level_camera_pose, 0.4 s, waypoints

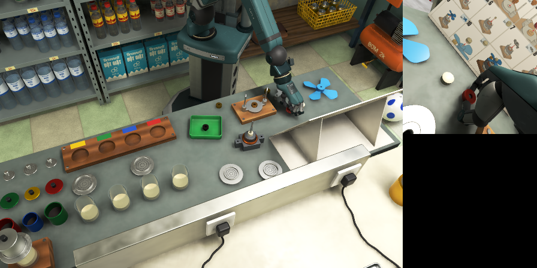R 347 978 882, 0 100 0, 57 0 -82, 14, tips 17 26 107, 17 67 108, 6 44 65. Base. Camera 1784, 0 79 62, 100 0 0
R587745470500600500557500418014t500500500i500500500m500500500 B500500500

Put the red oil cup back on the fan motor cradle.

R579733463500600500552500414000t499503499i501494498m500501498
